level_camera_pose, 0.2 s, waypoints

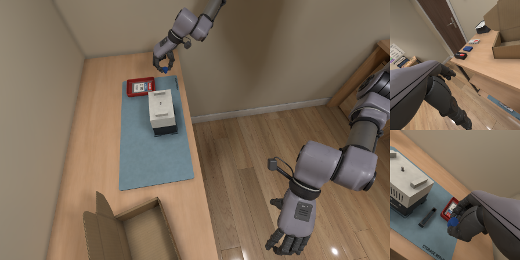R -136 608 705, -1 100 0, -97 -1 -24, 18, tips 15 31 124, 22 64 126, 5 63 126, -12 41 59, -27 39 54. L 212 587 62, -9 99 -5, 23 7 97, 96, tips 15 12 123, 26 -105 124, 5 -106 125, -16 -106 122, -40 -102 103. Base. Camera 749, 0 85 53, 100 0 0
R466652426499600500403499476018t500500500i500500500m500500500r500500500l500500500 L553647266491599495523507597096t500500500i500500500m500500500r500500500l500500500 B500500500

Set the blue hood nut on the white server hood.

R466645415500600499416500446003t501514496i499493498m500493497r500500498l500500499
